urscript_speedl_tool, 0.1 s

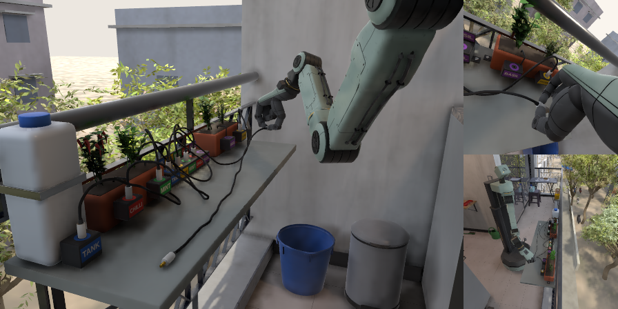R 127 283 1256, -5 100 2, -64 -5 77, 0, tips 22 42 128, 24 68 131, 8 54 75, -14 52 67. Base. Camera 371, 0 28 96, 100 0 0

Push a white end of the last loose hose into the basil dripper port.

speedl(in_tool([0.033, 0.018, -0.073, -0.02, 0.48, 0.45]), a=5)
rq_move(254)
set_thumb([0.000, 0.000, 0.000])
set_index([0.000, 0.000, 0.000])
set_middle([0.000, 0.000, 0.000])
set_ring([0.000, 0.000, 0.000])
set_base([0.000, 0.000, 0.00])
